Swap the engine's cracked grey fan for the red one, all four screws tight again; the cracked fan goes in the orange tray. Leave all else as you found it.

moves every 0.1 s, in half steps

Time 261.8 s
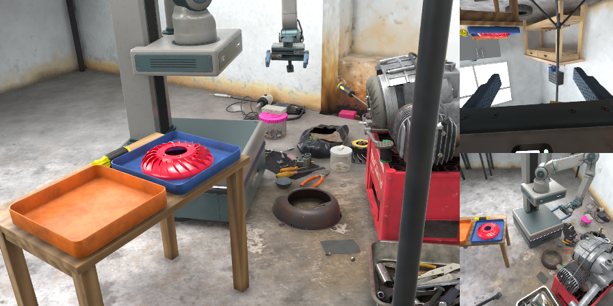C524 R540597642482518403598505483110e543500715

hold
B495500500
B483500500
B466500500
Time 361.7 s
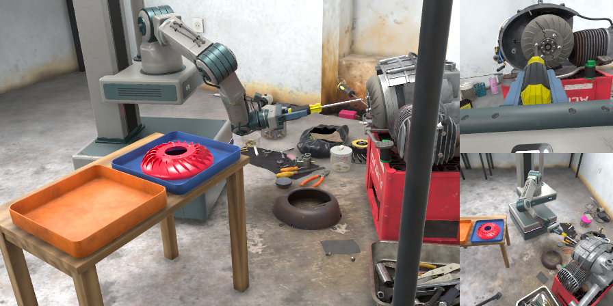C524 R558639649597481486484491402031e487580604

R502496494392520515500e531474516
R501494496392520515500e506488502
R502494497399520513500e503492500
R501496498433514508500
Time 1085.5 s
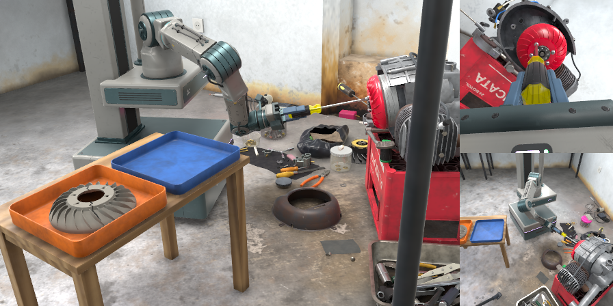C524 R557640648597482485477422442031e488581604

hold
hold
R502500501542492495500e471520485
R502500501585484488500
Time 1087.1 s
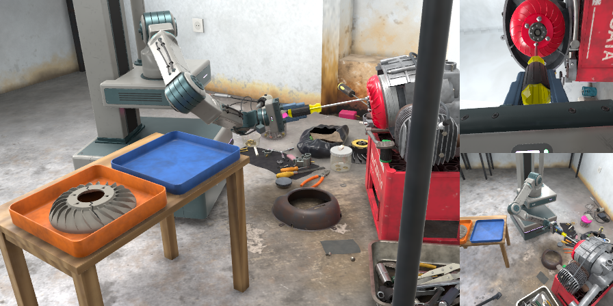C524 R557639650597482486519598506031e461600596

R501494498612480483500e501496498
R500496497605482485500e500500500
R501498498569488490500
R500500497
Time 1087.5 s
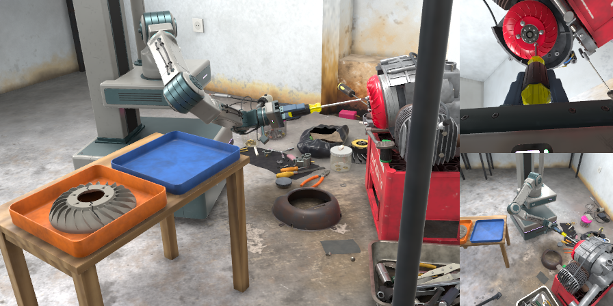C524 R557638649597482486523576561031e460600595

R494500501506500499500
R487502500493502499500
R489504501452510506500
R496504499407518512500
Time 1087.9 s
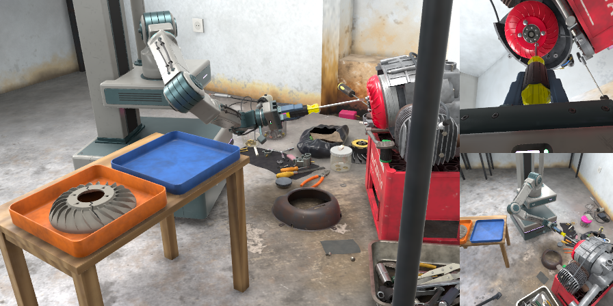C524 R555639649597482486523587544031e460599595

R501502498381524516500
R501502498377524518500
R501502498377524518500
R502502497375524517500e556464516
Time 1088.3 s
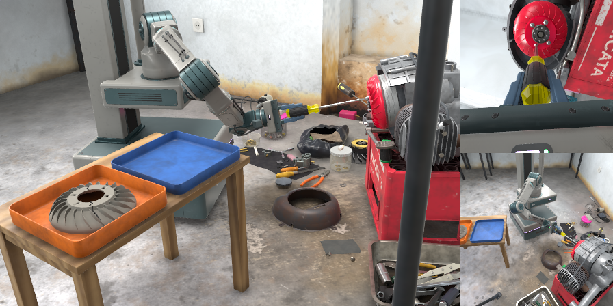C524 R556639649597482486511591460031e472591597

R502502497375524517500
R501502498377524518500
R503502500377524518500
R503502500375526517500
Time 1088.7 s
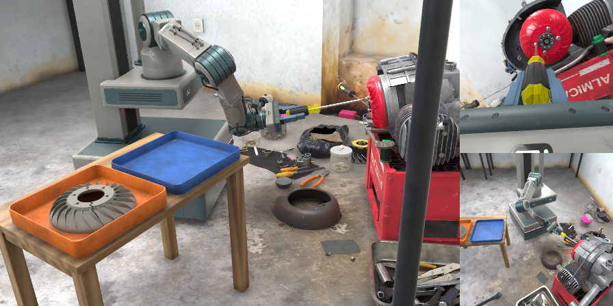C524 R556640648597482486492528404031e484583602

R501500498375526517500e541476522
R501500498375524517500e512492507
R498500499377524518500e495500496
R500500500382522518500e502498501
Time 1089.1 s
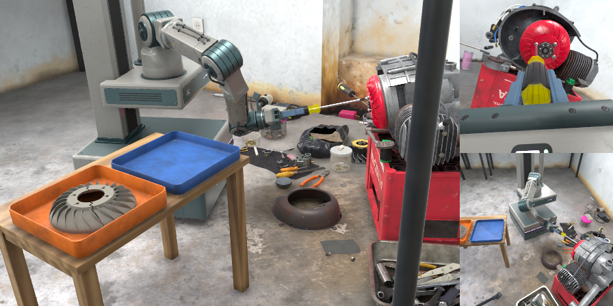C524 R556640648597482486478445419031e489580604

R503500500415516512500e502500501
R506498499452510506500e497502498
R504498498482504501500e483510489
R500496497
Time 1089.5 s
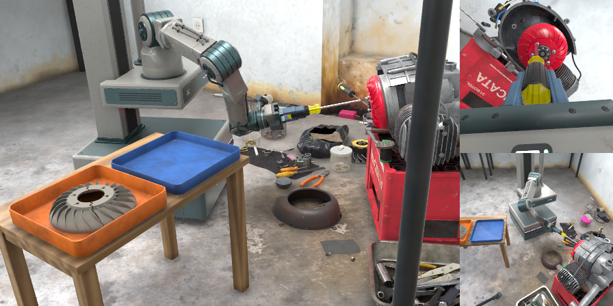C524 R556640648597482486477422442031e488580604

R501496496e485506491
R501496498
R498498496
R498496496
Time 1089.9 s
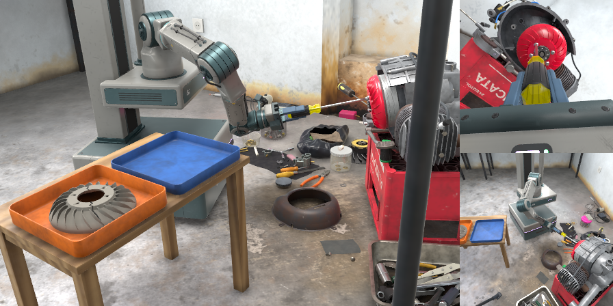C524 R556639648597482486477422442031e486580603

R499496494
hold
R504498498
R506500502
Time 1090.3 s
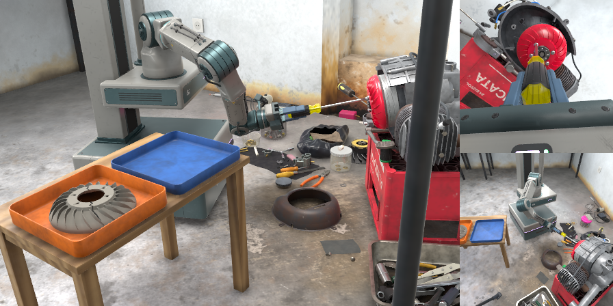C524 R557639647597482487478422442031e486579602

R506500502
hold
R503500500500502500500
hold
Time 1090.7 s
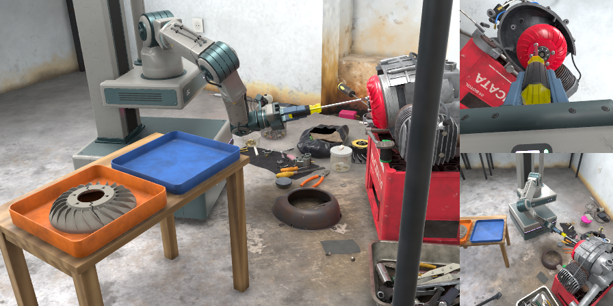C524 R557639648597481486477422442031e487580603

hold
R502500501543494493500
R503502502585486488500
R503502502611480485500
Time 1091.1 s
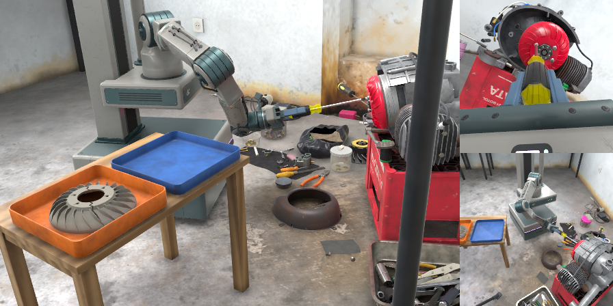C524 R557640648597481486478449417031e483584601

R502500504612480483500e437546477
R502500504613480484500
R502498504612480483500
R500498503612480483500
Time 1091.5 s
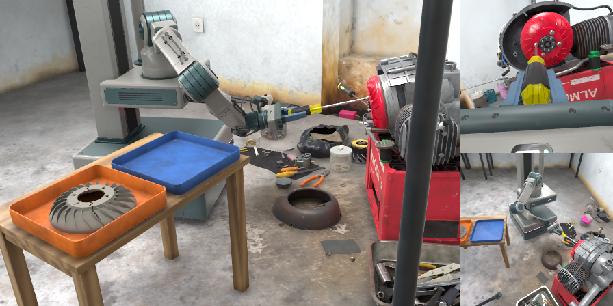C524 R557640649597481486488516402031e471593597

R500496503612478483500e443544491
R500496503612478483500
R500496503612480483500e471524498
R500494503610480482500e487512500
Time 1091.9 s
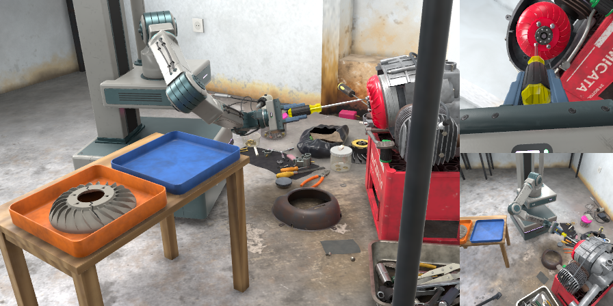C524 R557639650597482485508586450031e462600596

R500494500610480482500e496502499
R501494498610478482500e498498499
R500494497610478482500e496500499
R500496497610480482500e498500499
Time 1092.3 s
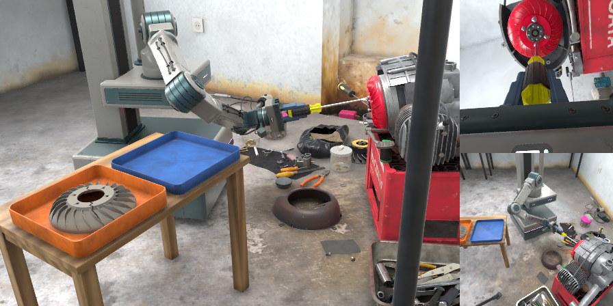C524 R557639649597482486521594525031e461599596

R500494497605482483500e493506499
R500496497570488488500
hold
R494500501
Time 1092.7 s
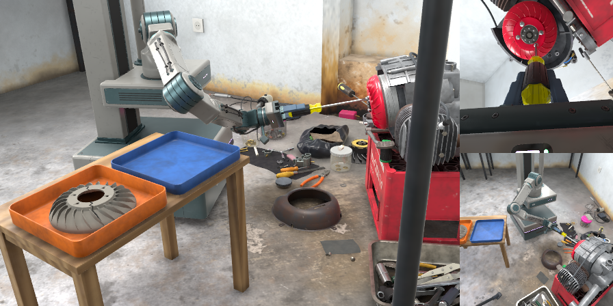C524 R557638649597482486522575562031e459600595

R486502502491504498500
R487502500454510504500
R495502496409518513500
R502500497382524518500
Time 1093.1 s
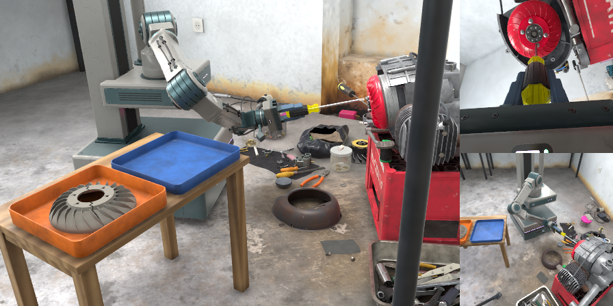C524 R555639649597482486521595524031e462597595

R502502497375524517500
R501502498375524517500
R501502496377524518500e550462511
R502502497377526518500
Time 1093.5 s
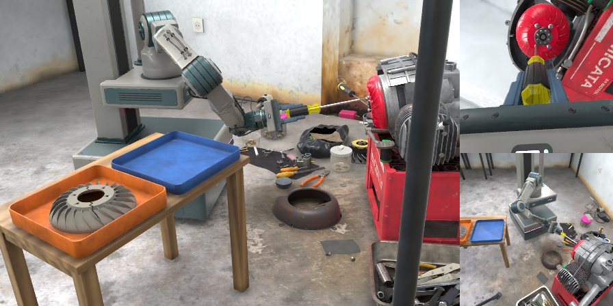C524 R556639648597481486507581441031e474589598

R501502496376526520500
R502500497376524520500
R501500496377524518500
R501500498375524517500e546474526
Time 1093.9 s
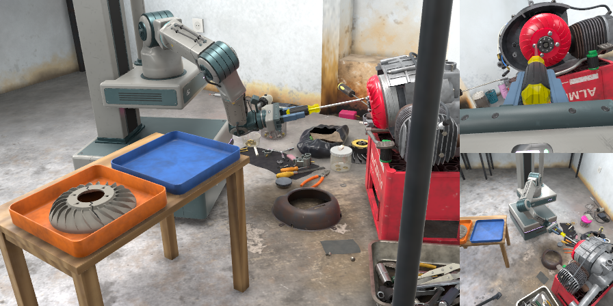C524 R556639647597481486487507401031e487580603

R500500500375524517500e519492512
R500500500377526518500e503496500
R500500500382524518500e505500504
R503500500415516512500e502500501
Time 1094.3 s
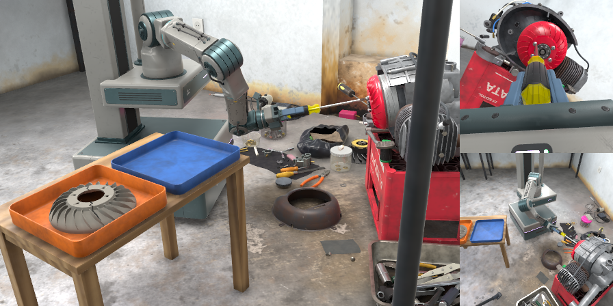C524 R556639647597482485476431432031e489579604

R506498499452508506500
R504500501
R502500504494500501500
R502502504
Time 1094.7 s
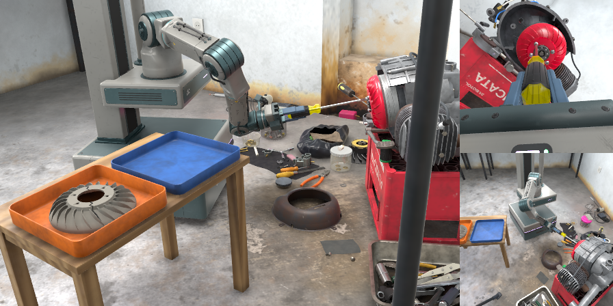C524 R556640648597481486476422442031e490579605

R502500504
R502502504
hold
R502502504
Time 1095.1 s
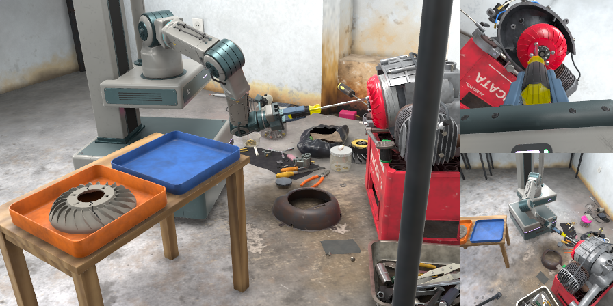C524 R557640648597481485476422442031e491579605

hold
R503498500
R504496495
R504496495
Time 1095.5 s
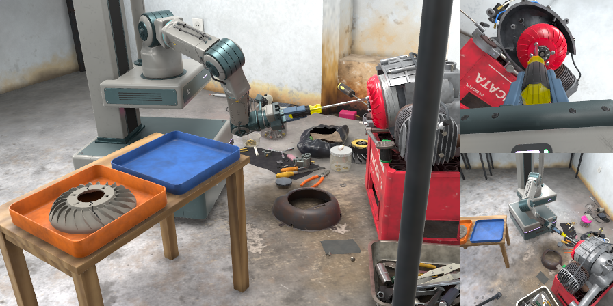C524 R557639648597481486476422442031e491579605

hold
hold
R502500501542492495500e471518482
R502500501585484488500
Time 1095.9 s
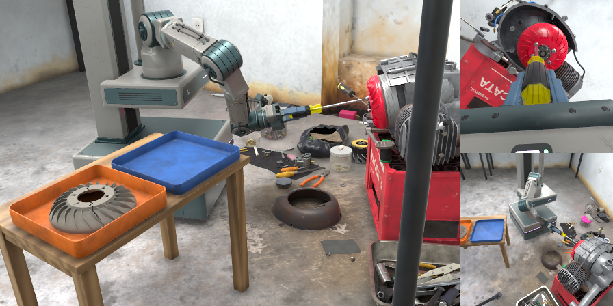C524 R557640648597482486477434428031e489579604

R503500502611478485500
R502500504611478485500
R504500505611480485500
R502498504612480483500e439550483
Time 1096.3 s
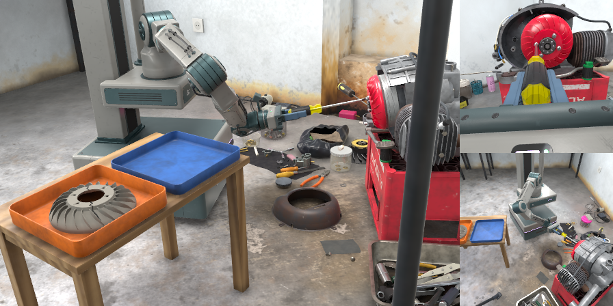C524 R558640649597482486485496401031e477588599

R502498504612478483500
R502496504612478483500
R502496504611480485500
R500494503611480485500
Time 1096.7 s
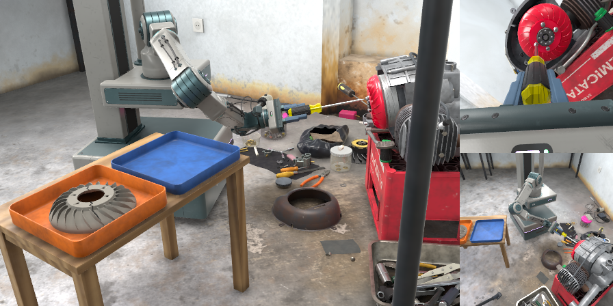C524 R558640650597482486504575433031e466596596

R502494501612478483500e468524498
R500494500612478483500e483512499
R500494500612480483500e497504500
R501494498612480483500e502500501
